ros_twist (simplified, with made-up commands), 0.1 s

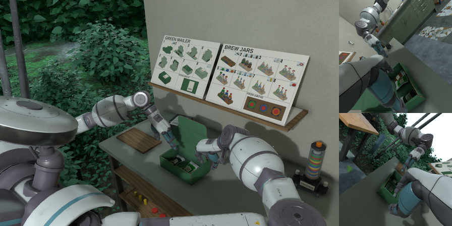R 732 -145 157, 23 12 -97, 0 99 12, 24, tips 21 27 153, 22 87 155, 9 55 93. L 751 109 163, 23 -7 -97, 17 99 -3, 77, tips 22 9 153, 22 -124 155, 9 -54 93. Camera -79 -652 918, 67 58 -46, 63 -77 -7

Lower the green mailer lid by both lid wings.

right_twist: {linear: {x: 0.087, y: 0.094, z: 0.102}, angular: {x: -0.05, y: -0.13, z: 0.27}}
right_gripper: {position: 0.019}
right_thumb: {thumb_x: 0.000, thumb_y: 0.000, thumb_z: 0.000}
right_index: {index_x: 0.000, index_y: 0.000, index_z: 0.000}
right_middle: {middle_x: 0.000, middle_y: 0.000, middle_z: 0.000}
left_twist: {linear: {x: 0.096, y: 0.124, z: 0.111}, angular: {x: -0.17, y: -0.05, z: -0.38}}
left_gripper: {position: 0.065}
left_thumb: {thumb_x: 0.001, thumb_y: -0.037, thumb_z: -0.003}
left_index: {index_x: 0.001, index_y: 0.033, index_z: 0.003}
left_middle: {middle_x: 0.000, middle_y: 0.000, middle_z: 0.000}
